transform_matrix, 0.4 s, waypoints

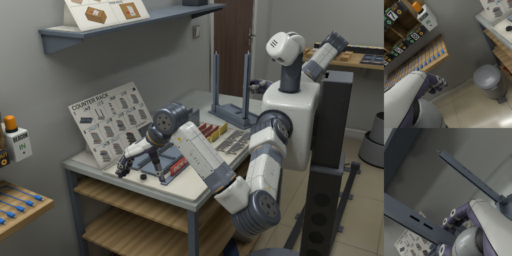R 324 -460 226, 56 83 3, 83 -56 0, 16, tips 15 30 124, 23 60 125, 7 61 125, -10 43 56, -21 38 54. L 363 532 247, 0 0 -100, -100 0 0, 96, tips 15 12 123, 21 -106 124, 4 -106 125, -13 -107 122, -28 -104 102. Base. Camera -133 1318 791, 37 -84 -40, -92 -39 -2
right matrix: -0.019 0.826 0.564 0.324 -0.028 -0.564 0.825 -0.460 0.999 0.000 0.034 0.226; gripper: 0.016; thumb: 0.015 0.030 0.124; index: 0.023 0.060 0.125; middle: 0.007 0.061 0.125; ring: -0.010 0.043 0.056; little: -0.021 0.038 0.054
left matrix: -0.001 -1.000 0.000 0.363 -1.000 0.001 0.000 0.532 0.000 0.000 -1.000 0.247; gripper: 0.096; thumb: 0.015 0.012 0.123; index: 0.021 -0.106 0.124; middle: 0.004 -0.106 0.125; ring: -0.013 -0.107 0.122; little: -0.028 -0.104 0.102
base: 0.000 0.000 0.000

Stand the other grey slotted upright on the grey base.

right matrix: -0.019 0.826 0.563 0.324 -0.028 -0.564 0.825 -0.459 0.999 0.000 0.034 0.216; gripper: 0.001; thumb: 0.019 0.061 0.112; index: 0.021 0.044 0.119; middle: 0.006 0.047 0.118; little: -0.020 0.038 0.054
left matrix: -0.001 -1.000 0.000 0.363 -1.000 0.001 0.000 0.533 0.000 0.000 -1.000 0.247
base: 0.000 -0.001 0.000
